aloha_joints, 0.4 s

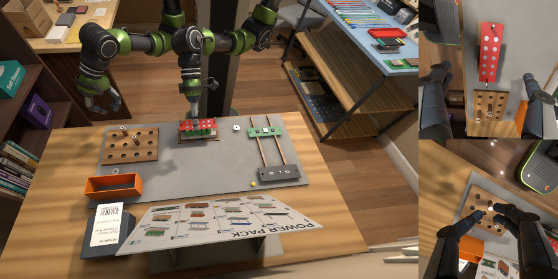R joints 37 -2 120 -13 -80 -162, 394 -487 162, 0 1 -100, -55 84 0, 18, tips 0 -18 146, 12 17 146, -12 17 147. L joints -55 19 92 -33 -87 -131, 435 -180 158, 1 3 -100, 100 0 1, 126, tips 0 73 146, 12 -71 147, -12 -71 147. Torso joints 693. Base. Camera 900 -199 688, -54 9 -84, 12 99 3
[-0.965, 0.336, 1.600, -0.579, -1.512, -2.279, 1.00, 0.000, 0.073, 0.146, 0.012, -0.071, 0.147, -0.012, -0.071, 0.147, 0.648, -0.040, 2.101, -0.219, -1.398, -2.833, 0.14, 0.000, -0.018, 0.146, 0.012, 0.017, 0.146, -0.012, 0.017, 0.147, 0.693, 0.000, 0.000, 0.000]

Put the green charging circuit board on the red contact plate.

[-0.950, 0.317, 1.626, -0.573, -1.510, -2.294, 1.00, 0.000, 0.076, 0.145, 0.012, -0.074, 0.146, -0.012, -0.074, 0.146, 0.647, -0.040, 2.101, -0.219, -1.399, -2.833, 0.14, 0.000, -0.017, 0.146, 0.012, 0.016, 0.146, -0.012, 0.018, 0.147, 0.693, 0.000, 0.000, 0.000]
